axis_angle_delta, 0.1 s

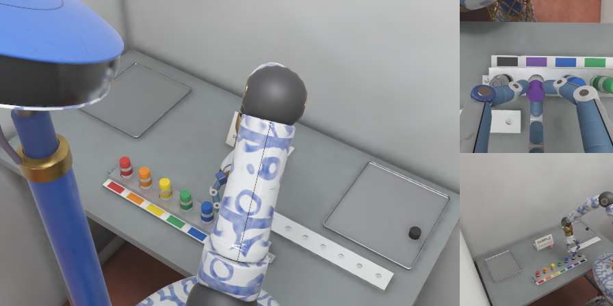R 363 183 86, -40 0 -92, 46 86 -21, 20, tips 0 -19 145, 15 9 145, -15 9 144. Base. Camera -327 -278 1134, 57 39 -72, 55 -83 0

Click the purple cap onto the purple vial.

position: -0.1 0.0 -0.4; rotation: 0.07 1.00 -0.05 0.9; gripper: 0.5; thumb: 0.0 1.0 -0.4; index: -1.1 -0.7 -0.6; middle: 1.2 -0.6 -0.6
base: 0.0 0.0 0.0
